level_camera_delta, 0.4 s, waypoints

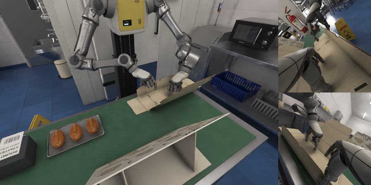R 60 488 670, 29 96 -5, 78 -27 -57, 52, tips 11 1 132, 16 93 134, 7 47 80, -11 43 72. L 229 534 677, 5 99 -10, 86 1 51, 52, tips 11 -5 134, 16 -98 135, 7 -47 79, -11 -43 69. Base. Camera 1420, -1 62 78, 100 2 0

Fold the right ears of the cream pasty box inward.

R466517478520526493514t498493502i500515502m500500499r500500500 L502515501502499498502t500502500i500499500m500500499r500500500 B500500500
